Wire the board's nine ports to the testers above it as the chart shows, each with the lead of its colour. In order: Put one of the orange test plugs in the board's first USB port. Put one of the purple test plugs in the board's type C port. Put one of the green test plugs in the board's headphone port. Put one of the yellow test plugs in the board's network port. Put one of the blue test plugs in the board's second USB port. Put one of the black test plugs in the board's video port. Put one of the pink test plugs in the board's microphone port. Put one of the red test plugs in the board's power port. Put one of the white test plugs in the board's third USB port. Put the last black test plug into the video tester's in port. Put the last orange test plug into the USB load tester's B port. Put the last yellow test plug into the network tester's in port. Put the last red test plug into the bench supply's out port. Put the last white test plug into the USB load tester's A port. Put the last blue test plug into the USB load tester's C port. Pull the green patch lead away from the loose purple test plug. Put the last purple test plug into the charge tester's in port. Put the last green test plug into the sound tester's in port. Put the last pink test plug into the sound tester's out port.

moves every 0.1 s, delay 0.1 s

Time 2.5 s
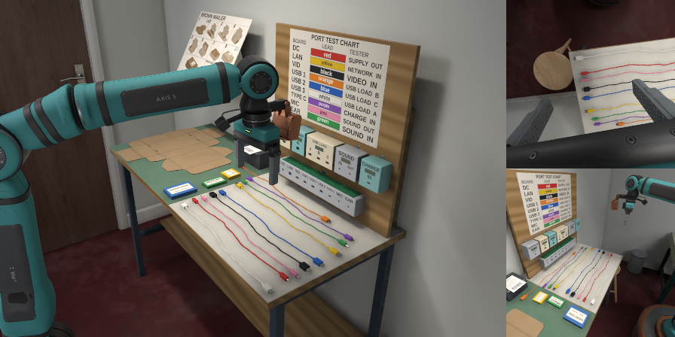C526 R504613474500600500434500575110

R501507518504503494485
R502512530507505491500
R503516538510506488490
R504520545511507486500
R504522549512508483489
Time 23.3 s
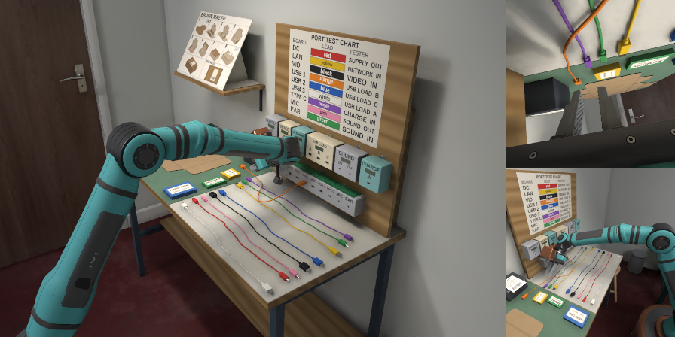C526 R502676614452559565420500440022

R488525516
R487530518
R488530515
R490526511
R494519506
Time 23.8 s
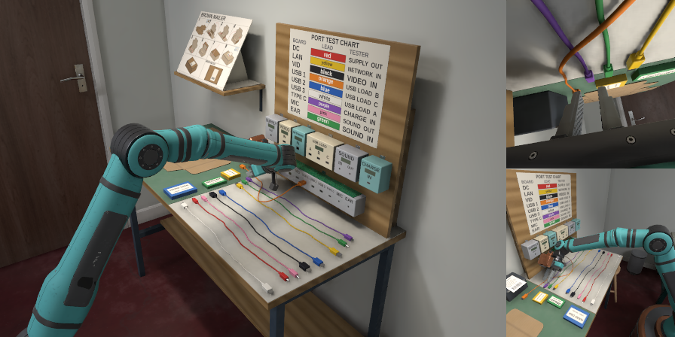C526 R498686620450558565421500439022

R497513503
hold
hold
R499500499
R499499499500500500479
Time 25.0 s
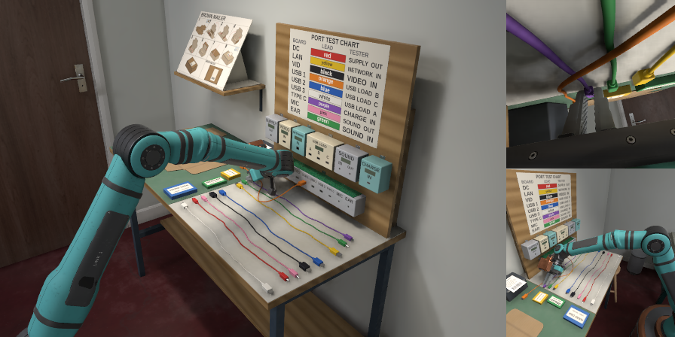C526 R497691622450558565421500439011

R505471491501513500500
R508466485500518500500
R515467477500521500500
R521471467500524499500
R527476459500525499500
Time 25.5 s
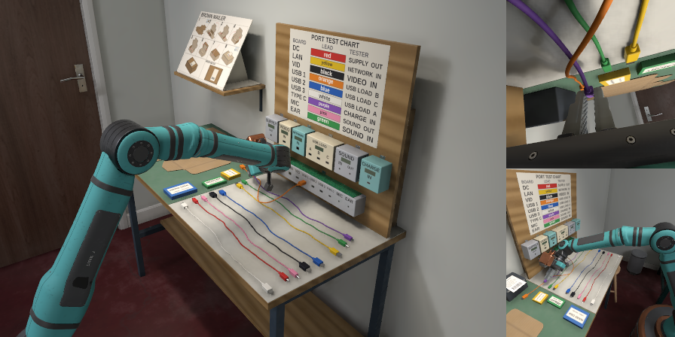C526 R499682618462558572411500454011

R530480453500525499500
R532482450499525500500
R533484449499526500500
R534484449500526500500
R534485448500526499500
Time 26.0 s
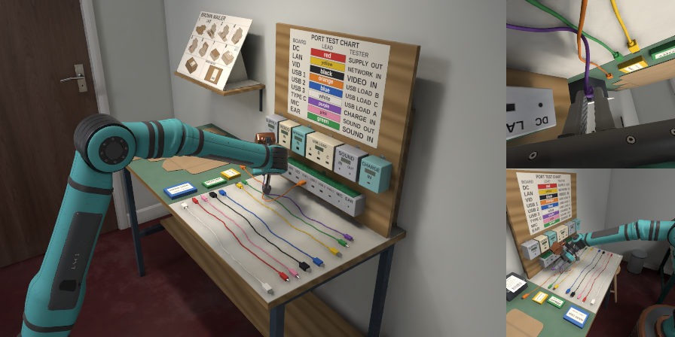C526 R511674601488558581401499486011

R534486448500526499500
R534488448499526499500
R533489449499526500500
R534492449499526500500
R534493449499526500500
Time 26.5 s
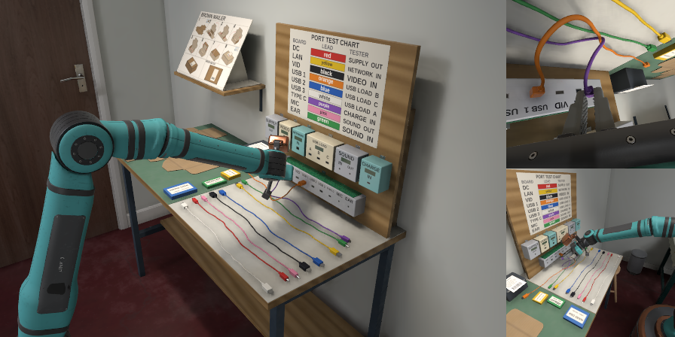C526 R525669581517558580402499521011

R534494448500526499500
R534493449500526499500
R534494450500526499500
R535495454499526500500
R535497460499525500500
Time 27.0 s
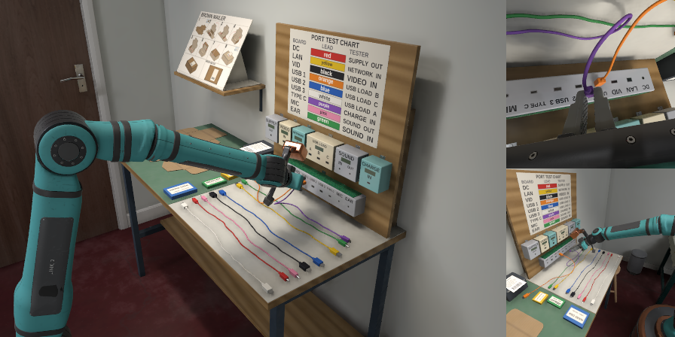C526 R539667561543558570415499553011

R534500472499524500500
R532502485499522499500
R528503496499518499500
R522502502500514499500
R514501504
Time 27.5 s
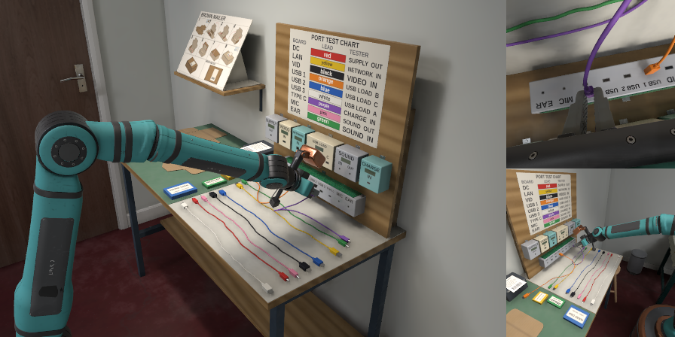C526 R554667550563559551437499578011

hold
hold
hold
hold
hold
hold
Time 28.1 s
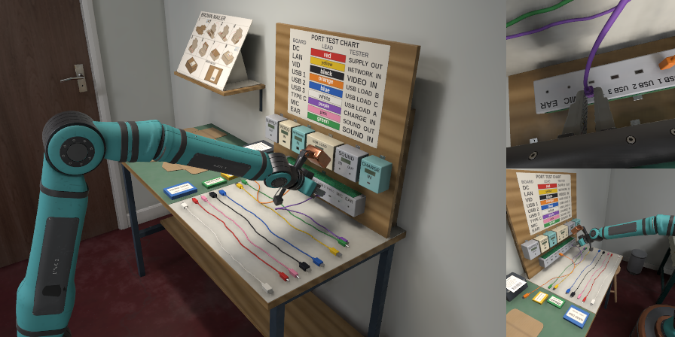C526 R557668551566558548441499581011

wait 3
R501504502
R504509504499501499500
R507515506
R508516507
R508512506
R507506506
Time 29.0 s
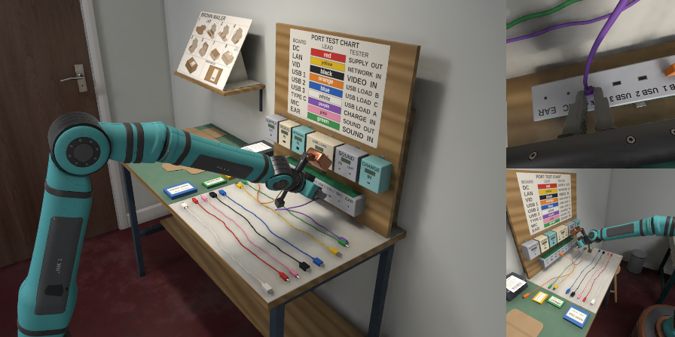C526 R559673553566558547442500582011

R506501505
R505499505
R505499504
R506499505
R507499505
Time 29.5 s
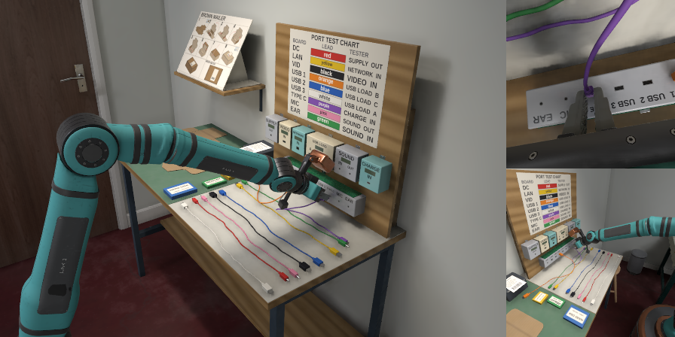C526 R561674555566558547442501582011

R508499506
R508499506
hold
R504499503
hold
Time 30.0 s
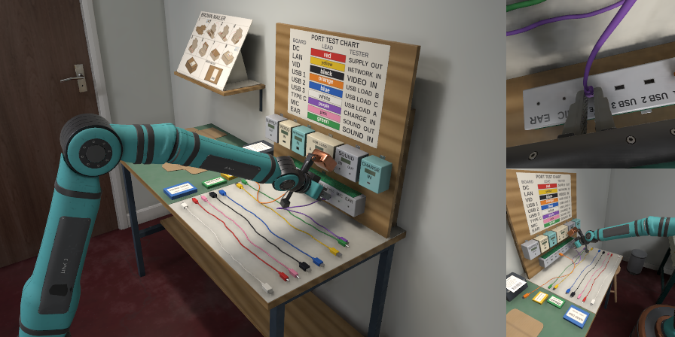C526 R563674556566559547442500581011

hold
R502499501
R499499500
R498499499
R497499499
hold
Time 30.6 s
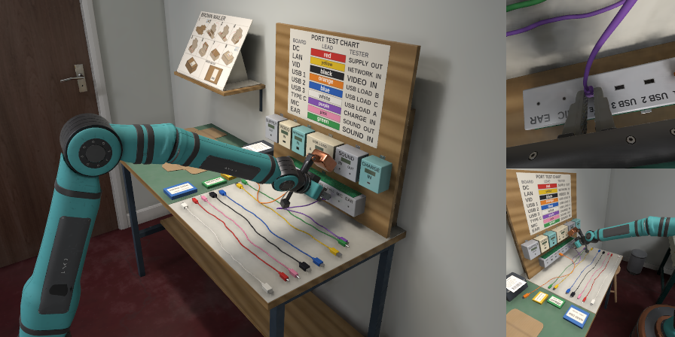C526 R563674556566558547442501581011

hold
hold
R498499499500500501512
hold
hold
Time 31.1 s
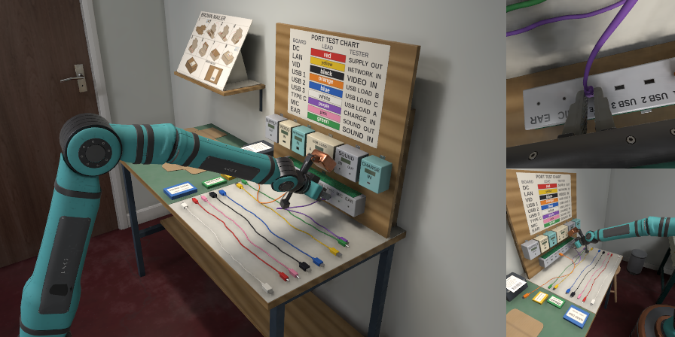C526 R562674556567558547442500582021

hold
R494495497
R487490493500499500500
R475483490500497499500
R463478490500493500500
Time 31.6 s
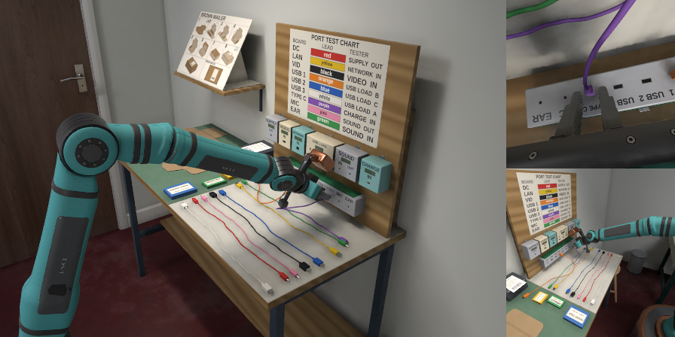C526 R560673555566558547442500581023

R457478497500488500500
R458481509500482500500
R462487520500478500500
R467490528500476500500
R468492532500475500500
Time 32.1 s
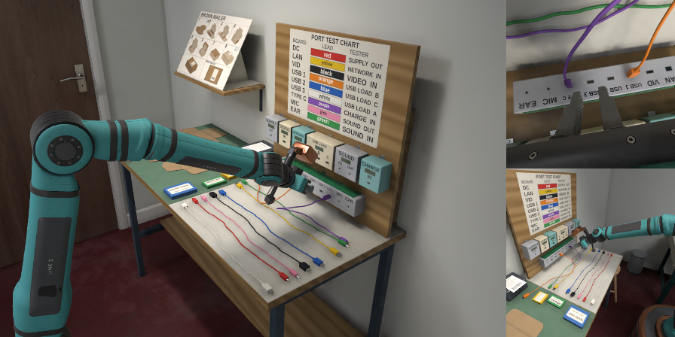C526 R545666556556558559427501569023

R469492533501475500500
R470493534501475500500
R471493533501475500500
R471494533500474500500
R471495533500474501500
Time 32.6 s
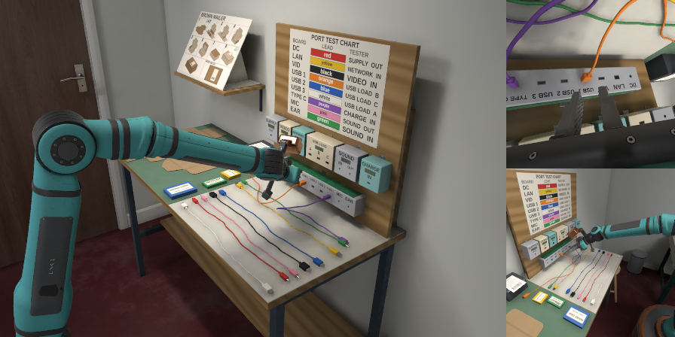C526 R533664569534558574409501541023

R470497533500474501500
R470501534500474501500
R470506534500475500500
R471509534500475500500
R471512533501475501500
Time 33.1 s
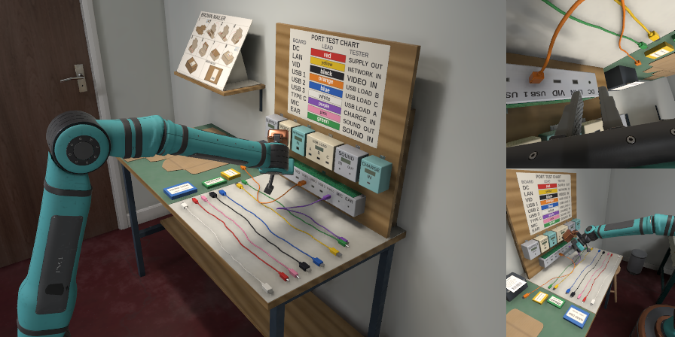C526 R522664582507559581400501508023

R471513533501474501500
R470514533500474501500
R470515533500474500500
R470515533500475501500
R471515534500475501500
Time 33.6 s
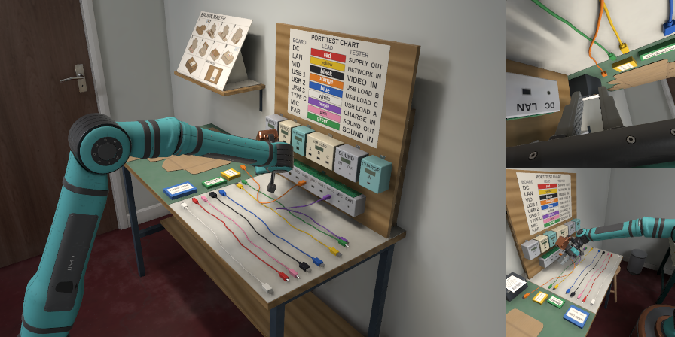C526 R509670596477558578404501471023

R472515532500476501500
R474513529500477500500
R477511525500481500500
R482509519500484500500
R487505514500489501500
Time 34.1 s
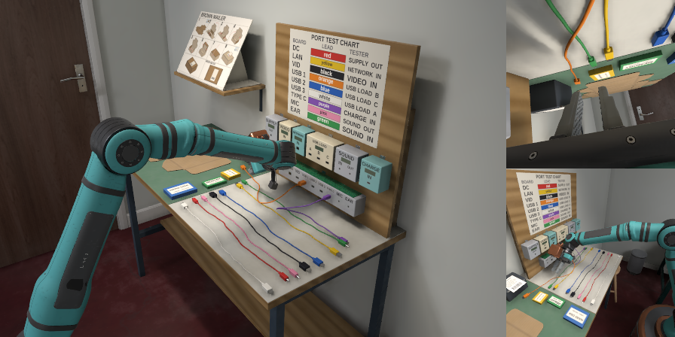C526 R500675607455559568417501445023

hold
hold
R498499500
hold
hold
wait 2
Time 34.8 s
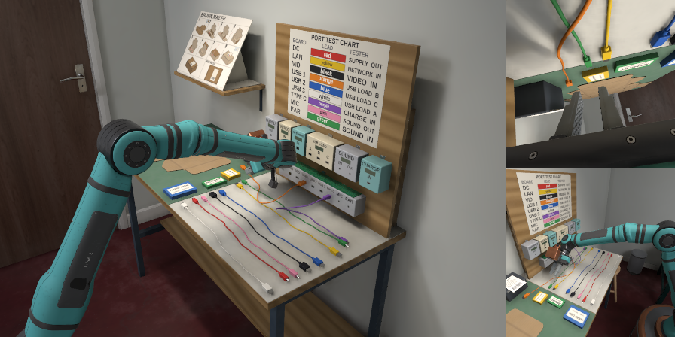C526 R498676609451558565420500440023

R500499499
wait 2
R495506504500499499500
R491514509
R487525515
R485530517500499500500
R487530515
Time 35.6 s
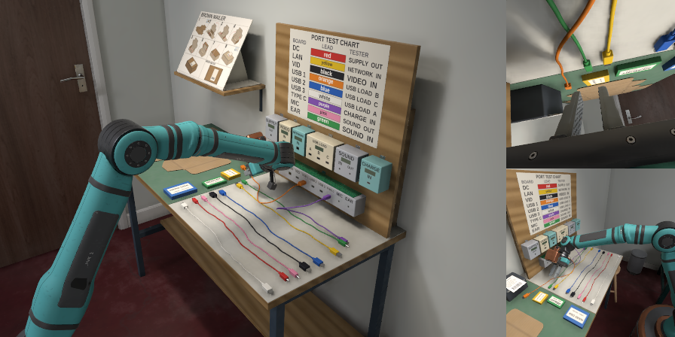C526 R496680611451559565420500439023

R490526511501499500500
R494519506
R497513503
hold
hold
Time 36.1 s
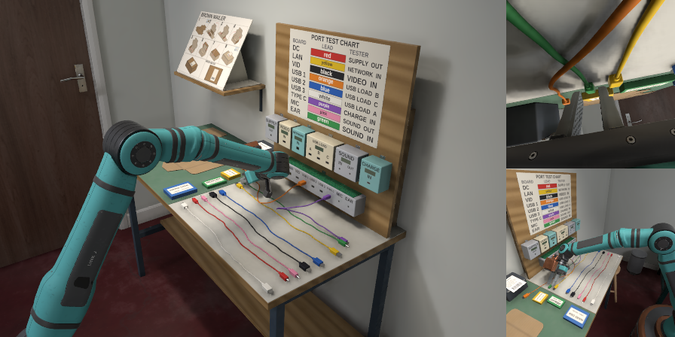C526 R492690615450558565421501439023

hold
R499499500500500500477
hold
hold
hold
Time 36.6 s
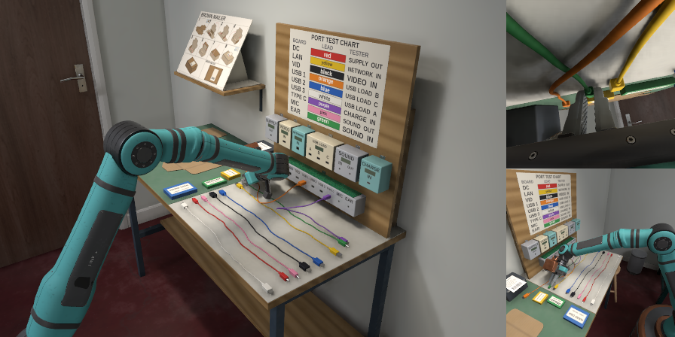C526 R492691616450558565421501439011

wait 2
R500490498500504500500
R502481496499508501500
R506471490499514501500
R511466484500518500500
R519467472500522500500
R528470461500524499500
